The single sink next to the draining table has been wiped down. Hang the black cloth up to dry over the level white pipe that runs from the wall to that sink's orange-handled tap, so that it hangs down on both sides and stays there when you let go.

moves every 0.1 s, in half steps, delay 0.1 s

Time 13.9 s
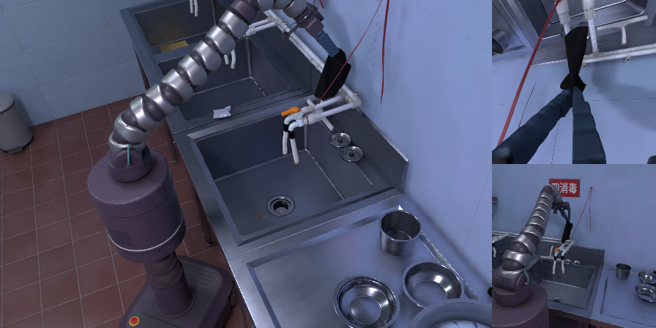C543 R555732637558581501476517596002e460687610

hold
hold
hold
hold
hold
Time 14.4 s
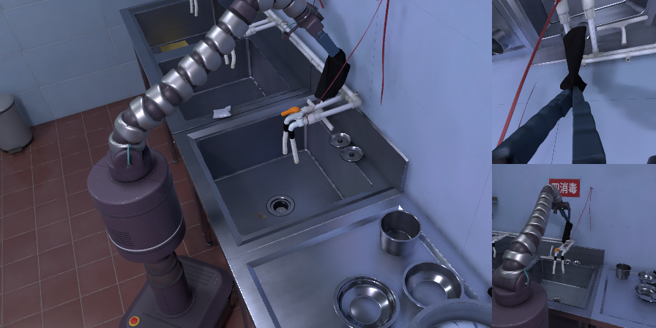C543 R555732637558581501476517596002e460687610

hold
hold
hold
hold
hold
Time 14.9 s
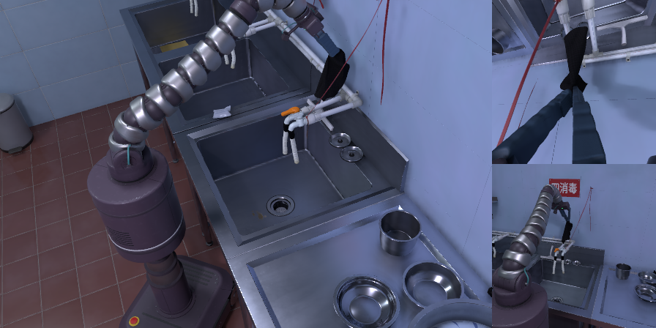C543 R555732637558581501476517596002e460687610

hold
hold
hold
hold
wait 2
R498506500
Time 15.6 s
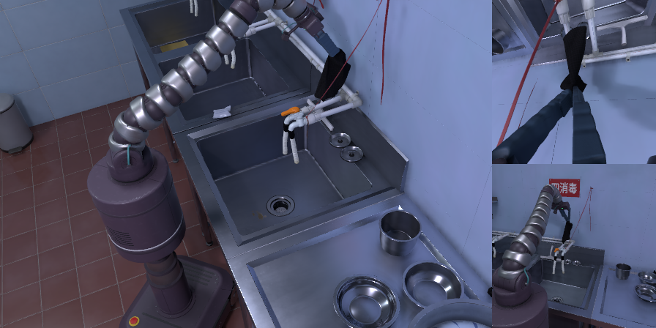C543 R555732637558581501476517596002e460687610

R498520500
R498542502
R498562500
R500576500
R502580502502498498500
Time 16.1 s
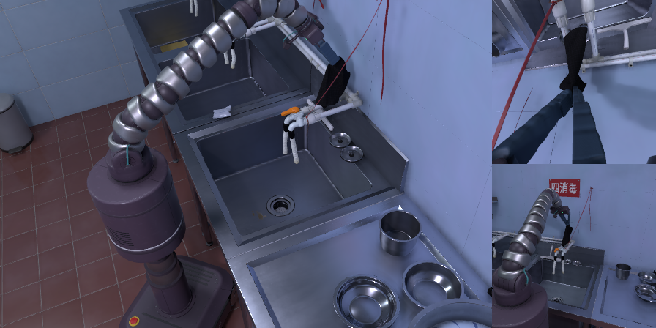C543 R556744638558581500476517596002e459685610

R502580504
R500580502
R501584504
R499582508
R493572523500500498500
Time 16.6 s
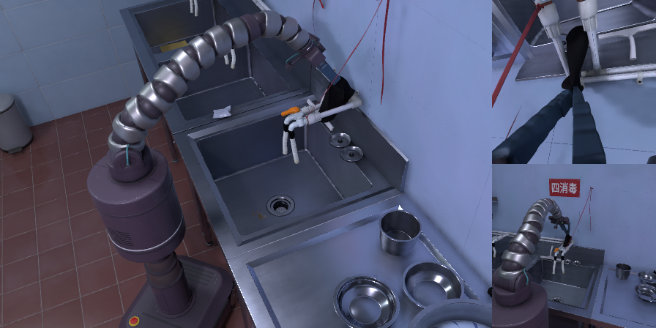C543 R557766639559581501475517595002e459691611

R485552538
R477526555498502496500
R474510564496504499500
R471502568496504499500e492544547
R470510564496504499500e496552547
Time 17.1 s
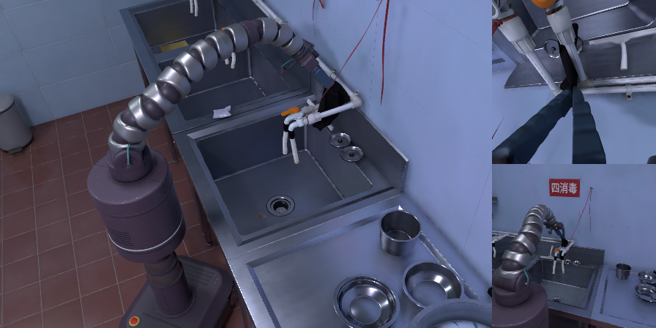C543 R553777653560580498477519596002e458700621

R474518562496502497500
R475534556496502499500
R480548547496504499500
R485556536496504497500
R487564524496504497500
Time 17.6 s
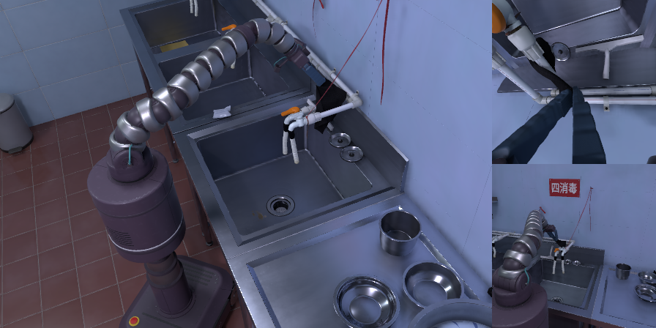C543 R547786668561579493481523595002e456715633

R491562511496502497500
R496560501496502497500
R499554494496502499500e505556509
R501542492498502498500
R501528490
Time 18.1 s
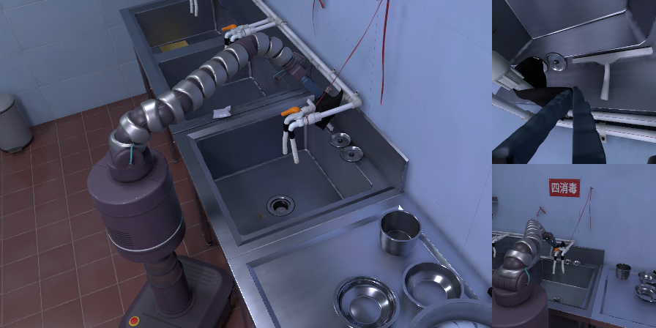C543 R546804670562578488484528595002e456731639

hold
R496498501500500500500
hold
R498496500
hold
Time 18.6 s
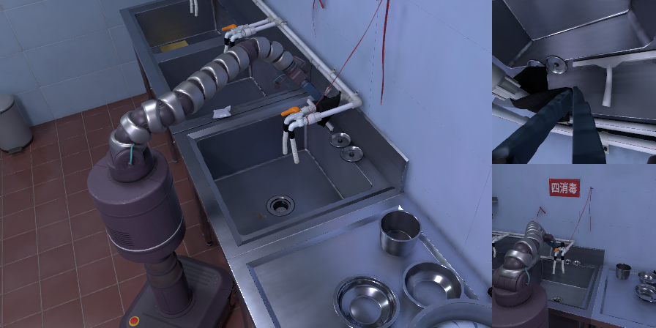C543 R546807669562578487484528595002e456734639

hold
R498496498500500500530
hold
hold
R496494501
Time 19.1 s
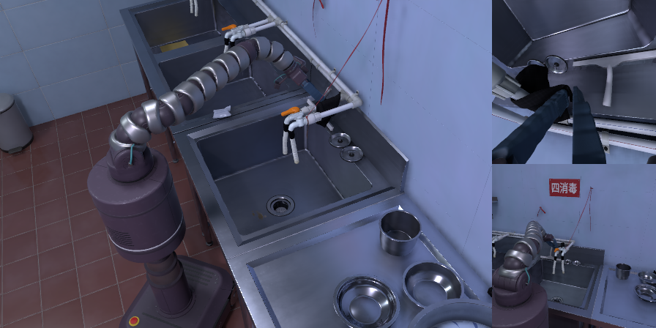C543 R546807669562578487484528595021e456734639

hold
R495492505
R491488509
R481480521
R470468532
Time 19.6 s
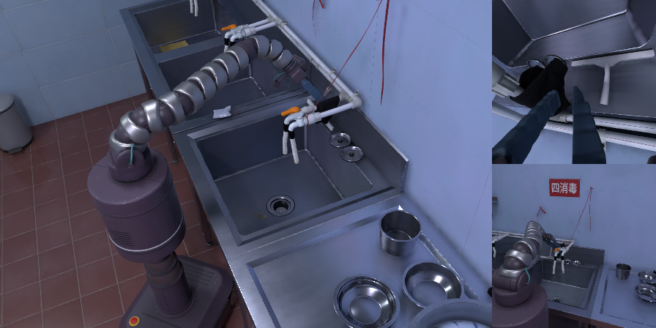C543 R545805671562578488484528595032e456734640

R456452536
R444440532e464468519
R436426522e461450509
R436426506e462440499
R443434497e467444494
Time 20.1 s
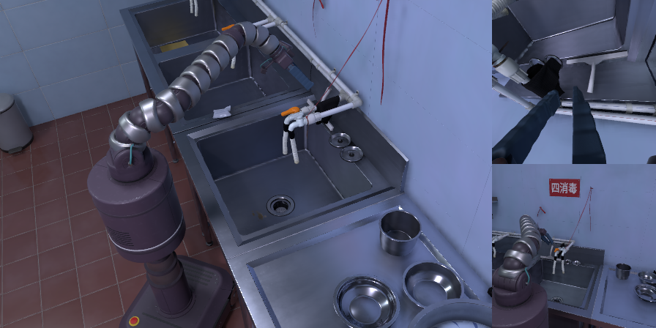C543 R532791679562577488484528595032e447725644

R451440498
R464454501
R476470499
R486488498
hold
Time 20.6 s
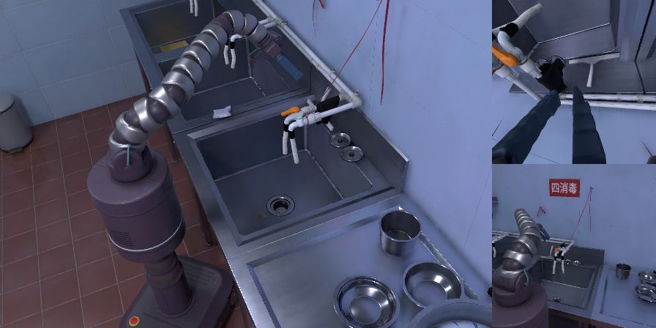C543 R523779679562577488484528595032e440712642

hold
hold
hold
hold
hold
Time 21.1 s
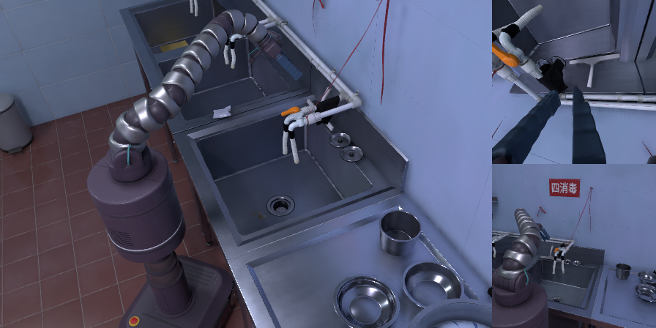C543 R522779679562578487484528595032e439712642

hold
hold
hold
hold
hold
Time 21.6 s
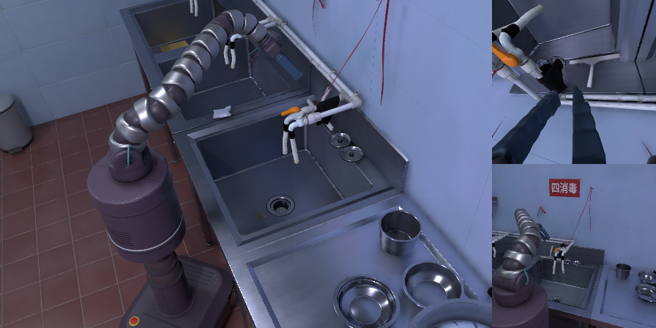C543 R522779679562578487484528595032e439712642

hold
hold
hold
hold
hold
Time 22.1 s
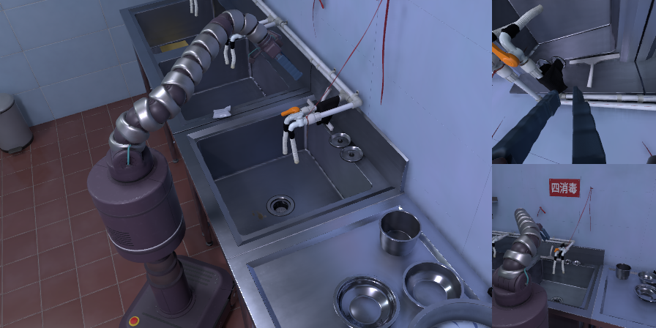C543 R522779679562578487484528595032e439712642

done
